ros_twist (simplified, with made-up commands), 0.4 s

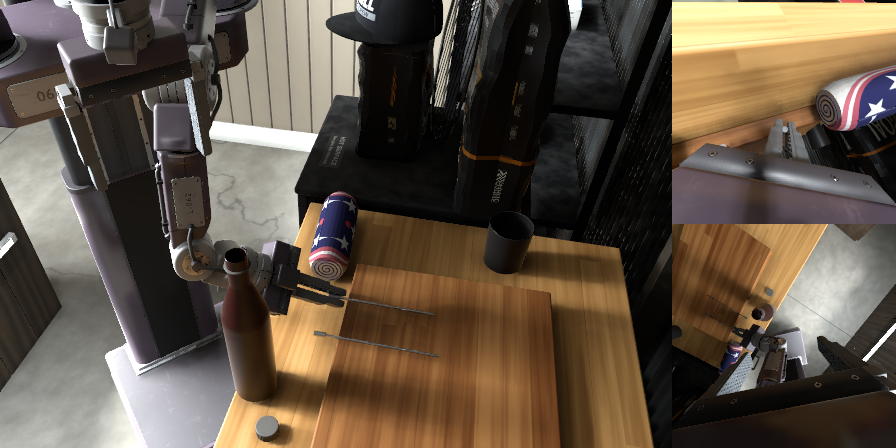R 444 -56 418, 0 0 -100, 0 -100 0, 110. L 449 184 36, 31 77 -56, -61 61 50, 8. Camera 1013 -172 818, -62 39 -68, 53 85 0

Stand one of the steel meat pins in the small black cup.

right_twist: {linear: {x: 0.000, y: 0.000, z: 0.000}, angular: {x: 0.00, y: 0.00, z: 0.00}}
right_gripper: {position: 0.110}
left_twist: {linear: {x: -0.004, y: -0.011, z: 0.065}, angular: {x: 0.01, y: 0.06, z: -0.02}}
left_gripper: {position: 0.000}
